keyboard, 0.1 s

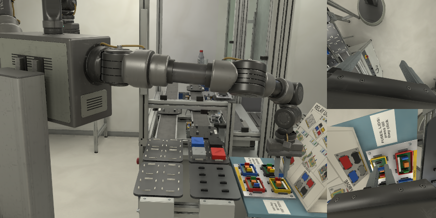R 422 526 1106, -1 100 0, -100 -1 5, 18. L -433 161 1590, 0 100 0, -84 0 54, 110. Base. Camera 598, 1 26 97, 100 -2 0

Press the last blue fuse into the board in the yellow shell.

R> d1 f8 x18
